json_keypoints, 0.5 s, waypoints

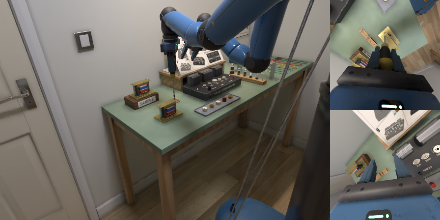R 449 -476 236, 45 -32 -83, -84 -45 -28, 50. L 476 -250 241, 0 0 -100, -9 100 0, 30. Base. Camera 211 691 538, 28 -84 -47, -96 -28 -7
{"right": {"points": [394.4, -437.4, 335.4, 478.3, -460.0, 245.5, 419.0, -491.8, 225.6]}, "left": {"points": [476.3, -250.4, 360.7, 473.8, -225.3, 240.8, 478.6, -275.0, 240.7]}, "base": [0.0, 0.0, 0.000]}

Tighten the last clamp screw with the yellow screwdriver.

{"right": {"points": [394.5, -437.5, 335.6, 478.4, -460.1, 245.7, 419.1, -492.0, 225.8]}, "left": {"points": [472.9, -249.9, 357.4, 465.0, -244.5, 237.4, 482.0, -255.0, 237.5]}, "base": [0.1, 0.2, 0.000]}
